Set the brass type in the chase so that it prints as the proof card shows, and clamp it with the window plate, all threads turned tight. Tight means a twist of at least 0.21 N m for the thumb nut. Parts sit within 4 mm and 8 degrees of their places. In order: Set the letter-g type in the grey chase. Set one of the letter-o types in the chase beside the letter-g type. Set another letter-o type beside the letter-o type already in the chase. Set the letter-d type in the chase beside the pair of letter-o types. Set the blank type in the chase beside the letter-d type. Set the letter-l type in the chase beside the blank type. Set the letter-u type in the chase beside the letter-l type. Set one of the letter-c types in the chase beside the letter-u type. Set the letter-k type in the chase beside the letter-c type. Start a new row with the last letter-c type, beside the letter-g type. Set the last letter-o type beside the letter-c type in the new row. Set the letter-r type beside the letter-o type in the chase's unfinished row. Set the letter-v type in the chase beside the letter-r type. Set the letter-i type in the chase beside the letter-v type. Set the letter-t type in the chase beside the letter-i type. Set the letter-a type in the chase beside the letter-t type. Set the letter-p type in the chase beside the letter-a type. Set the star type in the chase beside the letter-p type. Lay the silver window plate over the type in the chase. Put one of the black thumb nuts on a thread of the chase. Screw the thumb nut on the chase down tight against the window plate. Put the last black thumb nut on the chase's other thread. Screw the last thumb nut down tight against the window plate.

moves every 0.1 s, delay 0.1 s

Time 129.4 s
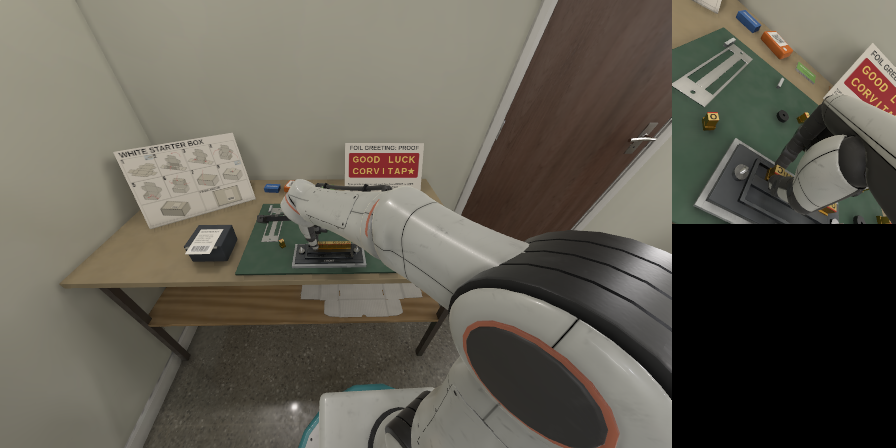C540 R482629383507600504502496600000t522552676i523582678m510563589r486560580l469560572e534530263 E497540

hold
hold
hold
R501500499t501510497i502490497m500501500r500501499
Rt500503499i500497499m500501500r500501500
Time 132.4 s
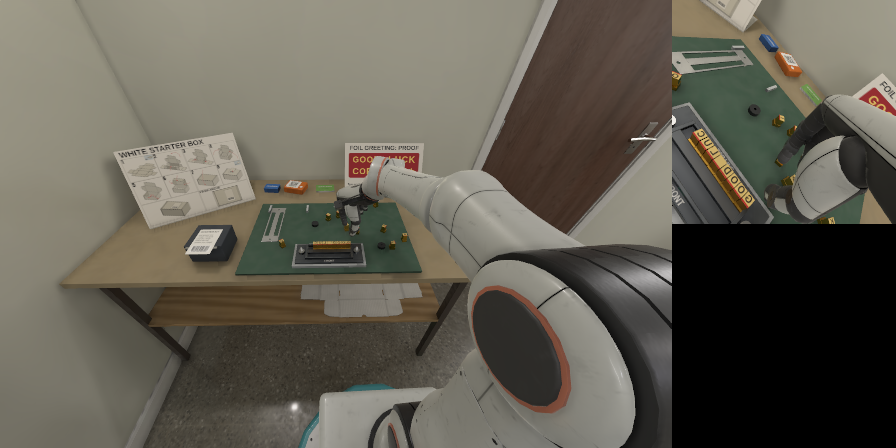C540 R513621396500600505456496590018t521539677i523595678m509562606r486557593l469555585e537531267 E497540

R539499517499482500500
R543500519499481500500
R545500520499480500500
R544502519499481500500
R542506518499482500500
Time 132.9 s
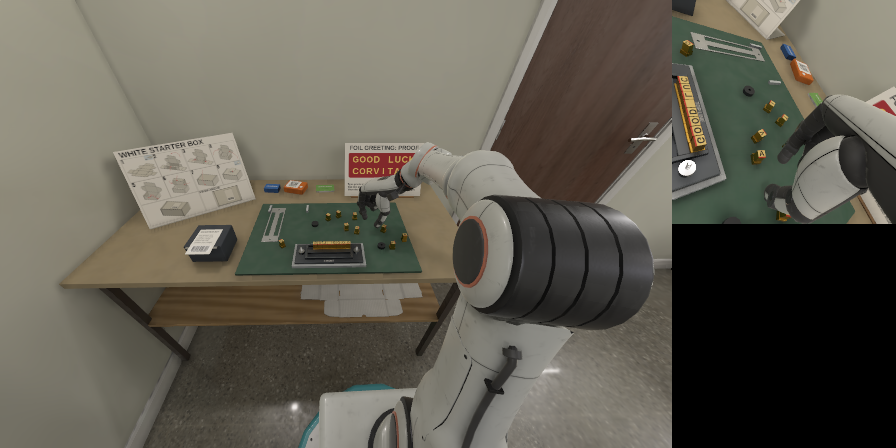C540 R535621406498600504428496569018t521539677i523595678m509562606r486557593l469555585e544535288 E497540

R531510513498486500500
R518513508498492500500
R508510503i499499500
R503504500500499499500
hold
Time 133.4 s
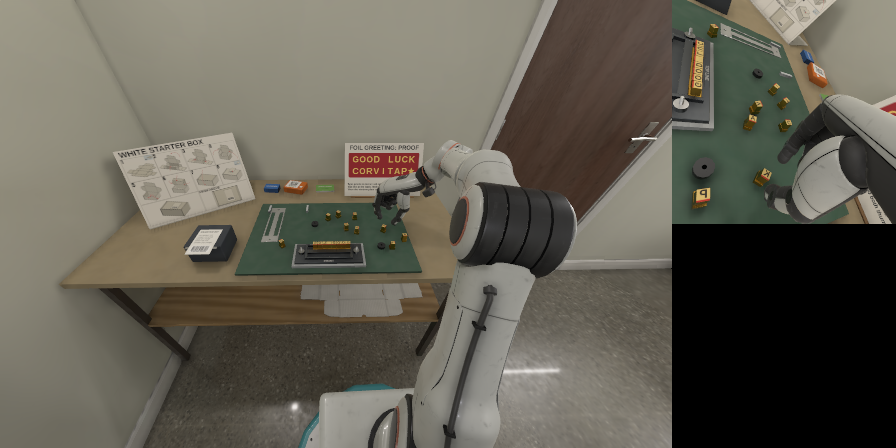C540 R547626411497600501417497556018t521539677i522595678m509562606r486557593l469555585e549541299 E497540

hold
hold
hold
R499499499
Rm499500500
R499499499i501500500
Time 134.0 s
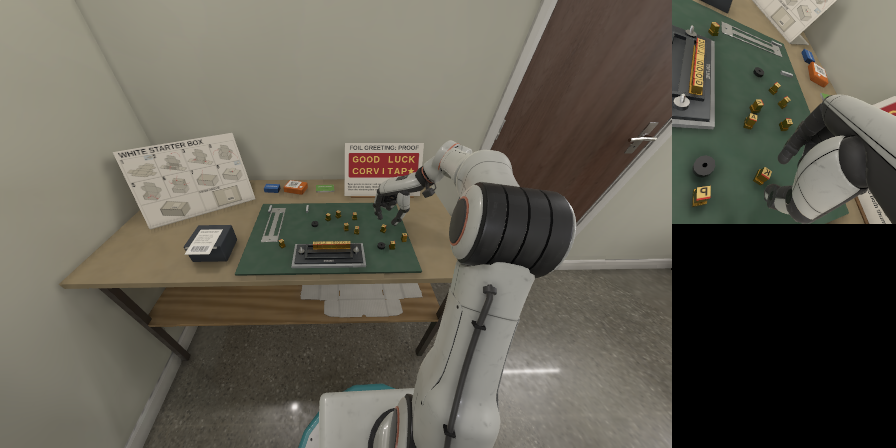C540 R546627411498600501417497555018t521539677i522594678m509562606r486557593l469555585e549541299 E497540

hold
hold
R498503497500503500500
R496508496500505500500
R496511496501504500500m499500500
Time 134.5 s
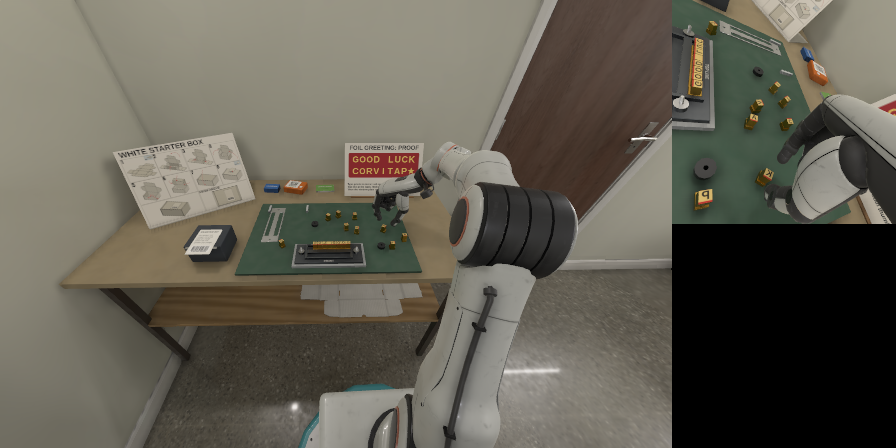C540 R545628411498600501419497558018t521539677i523594678m508562606r486557593l469555585e548540298 E497540

R497511498
R499511499
R500509499500500500500m499500500
Ri501500500
R500501499m499500500
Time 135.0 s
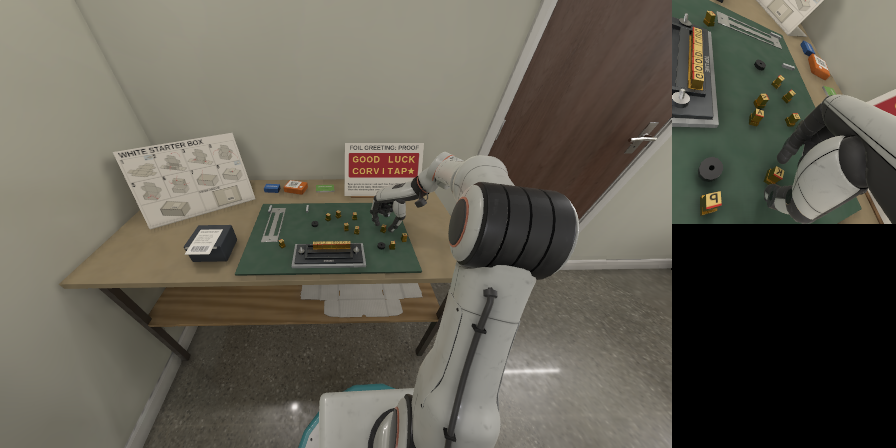C540 R545634410498600501420497560018t521539677i524594678m507562606r486557593l469555585e548540298 E497540

R500499499i501500500m499500500
Rt500503500i500498500
Rt500509500i500493500
Rt500512500i501490500
Rt500511500i501488500
Rt500503499i500497499m499500500
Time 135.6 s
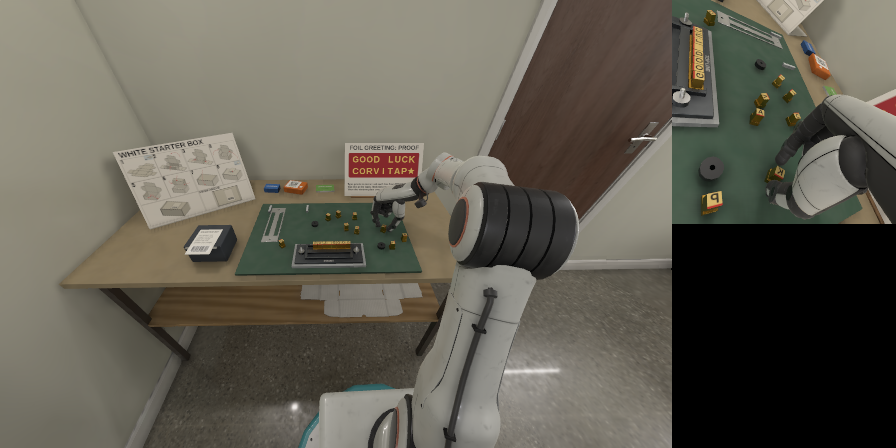C540 R545634410498600502420497560004t521549677i526586679m506562605r486557593l469555585e548540298 E497540

Rt500508497i501493497m499500497r500500497l501500497
Rt501513496i501489496m500499495r500500496l501501496
Rt502515496i501487496m501499495r500500496
Ri500488496m502500495r500500496l501501496
R500498499i500487495m502500495r500500496
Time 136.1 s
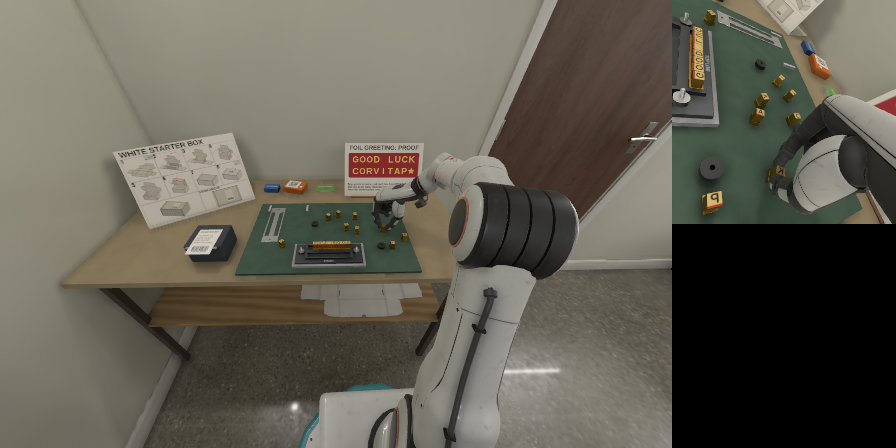C540 R545634410498600502420497560000t521553676i527582678m506561601r486557589l470556581e548540298 E497540

R500495499i499487495r500501496l501501497
R500485499m501500496r500501496l500501497
R499475499m501500496r500501496l500501497
R494470497500503500500m500500497
R487471494499506499500i500488496m501500496r500501497l500501497
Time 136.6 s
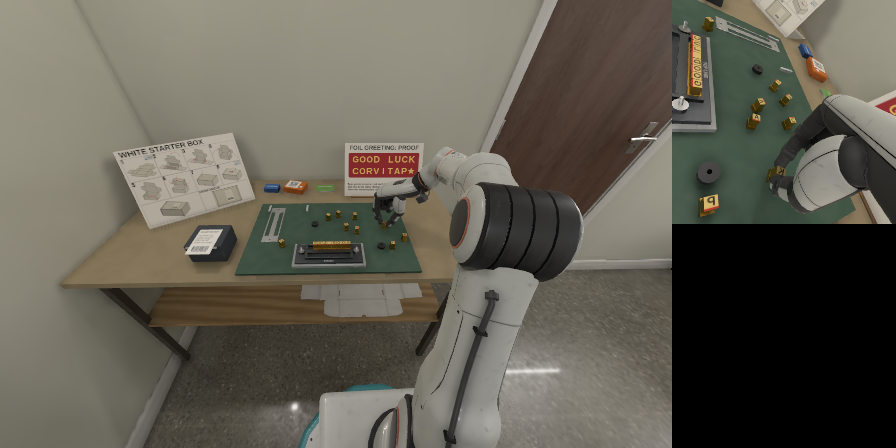C540 R544627410498600502420497560000t520553676i524582677m508562594r486558583l470558576e547539295 E497540

R473477488499510499500
R460485484499515498500m501501497r499502498l500501498
R453493481498518498500
R451497480498519498500i502487496m500502498r499502499
R453499481499518498500
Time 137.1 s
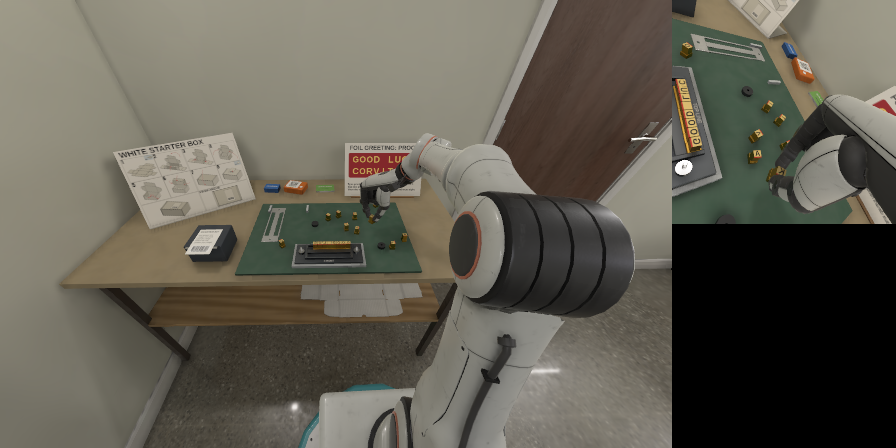C540 R526618403501600498438502579000t520553676i523582678m509563590r486560580l469559573e538532278 E497540

R455498482499517498500
R458499483498517499500
R458499483498517500500
R458499483498516500500
R458498483498517499500
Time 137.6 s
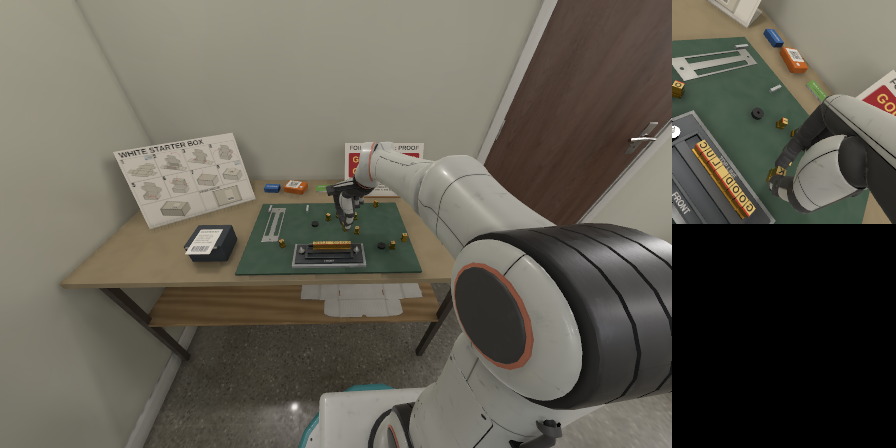C540 R504618394503600495464506593000t520553676i523582678m509564589r485560580l469559573e535531268 E497540

R459499484498517499500
R457500484498517500500t502513496r500501499
R458503484497517500500
R468506487498513500500
R480510492498508501500
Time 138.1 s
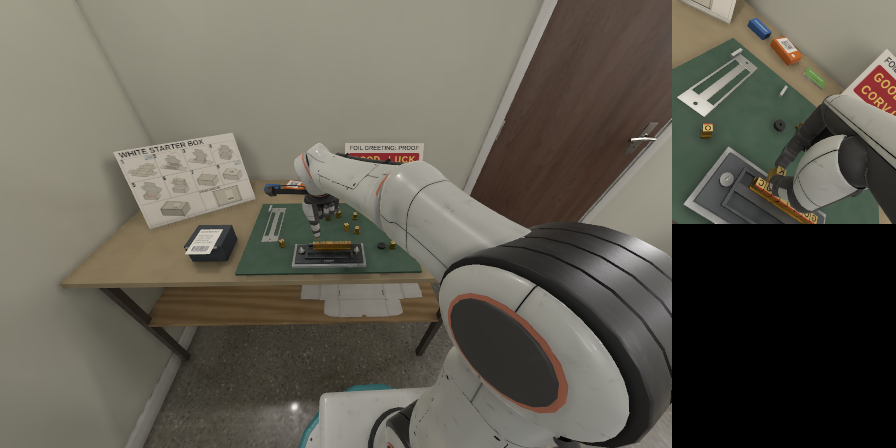C540 R481619385502599490496510599000t520553676i523582678m509564589r486561580l469559573e532531268 E497540

R492514496
R499515499
R501508499500500500500
hold
hold
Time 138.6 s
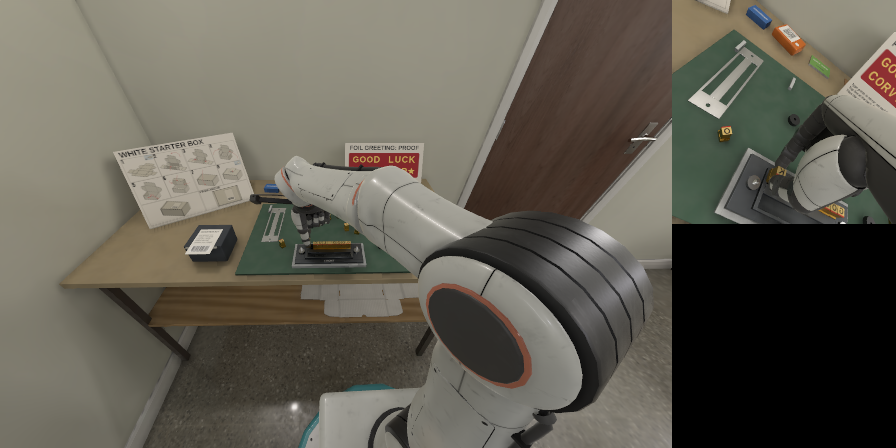C540 R475625383501599488504512599000t520553676i523582678m509564589r486561580l469559573e530531270 E497540

Rt501513496
hold
hold
R502499500
hold
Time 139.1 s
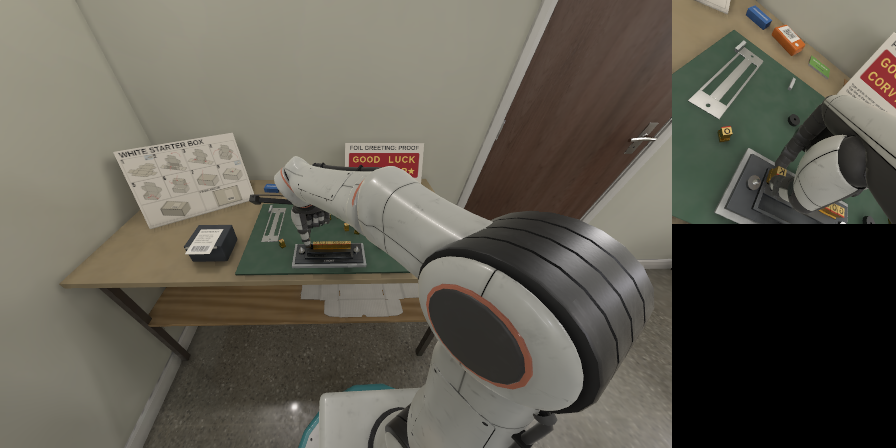C540 R475625383501599488504511599000t519553676i523582678m509564589r486561580l469559573e530531270 E497540

hold
R504501499502502501500
R507504498503503501500
R506504498
R502503499
